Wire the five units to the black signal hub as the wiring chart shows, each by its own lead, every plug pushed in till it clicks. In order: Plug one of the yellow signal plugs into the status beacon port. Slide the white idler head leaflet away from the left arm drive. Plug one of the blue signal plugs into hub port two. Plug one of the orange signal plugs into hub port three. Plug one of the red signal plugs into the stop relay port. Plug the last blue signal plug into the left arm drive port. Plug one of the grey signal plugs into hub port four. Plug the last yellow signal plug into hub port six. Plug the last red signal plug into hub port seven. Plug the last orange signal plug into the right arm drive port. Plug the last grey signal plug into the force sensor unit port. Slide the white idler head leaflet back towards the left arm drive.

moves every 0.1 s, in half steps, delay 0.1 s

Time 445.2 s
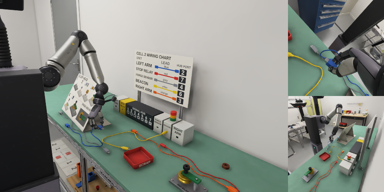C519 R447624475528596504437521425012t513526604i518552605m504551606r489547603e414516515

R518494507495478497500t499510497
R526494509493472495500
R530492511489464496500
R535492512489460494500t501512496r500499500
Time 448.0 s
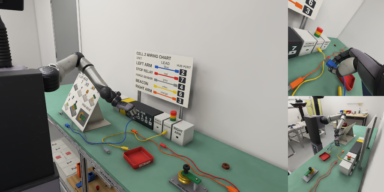C519 R494616489540591508583467455012t513526604i517552605m504551606r489546603e405548534

R534490510484462493500
R530492509486466492500
R523494506489472494500
R515496503493482495500
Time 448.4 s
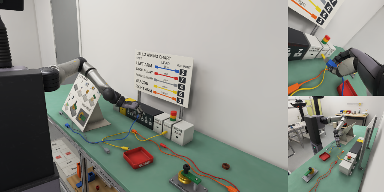C519 R500614490542590509589461476012t513526604i517552605m504551606r489546603e409555534

R507496503496490499500
R502496500
hold
hold
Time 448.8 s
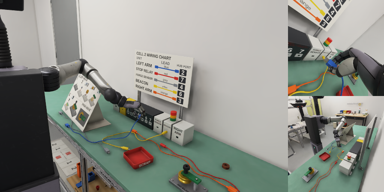C519 R501614491542590509590460481012t513526604i517552605m504551606r489546603e410556534

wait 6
R498498500
hold
hold
R496498511503506504500
R495496525507512507500
R492494544511520514500
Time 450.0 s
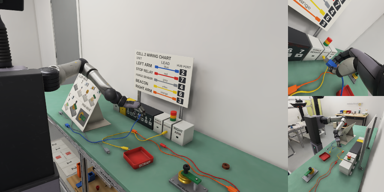C519 R500614493541591509590462478012t513526604i517552605m504551606r489546603e409554534

R490490557514526518500
R489488563514532522500
R488488565514534522500t500514496i500492497
R488488567512536522500t501515495i500491497m500494498
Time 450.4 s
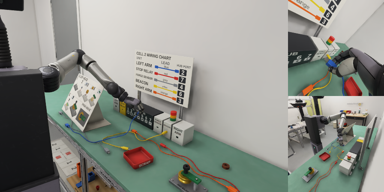C519 R499613503531594511588476459012t513526604i518552605m504551606r489546603e406537531

R488488567510534522500t501517495i500490497
R489488569510534522500
R488490567510534522500t501517494
R480498567508530521500t501517494m500493497r500498499
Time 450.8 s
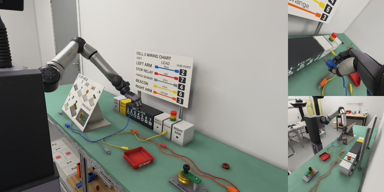C519 R497611516521597512579491440012t513527604i518552606m503551606r489546603e411522521

R470510569505524517500
R454524570504516511500e500510508
R442538572i499489496r501497499e484522523
R434546571t501515495i499491497e473530531
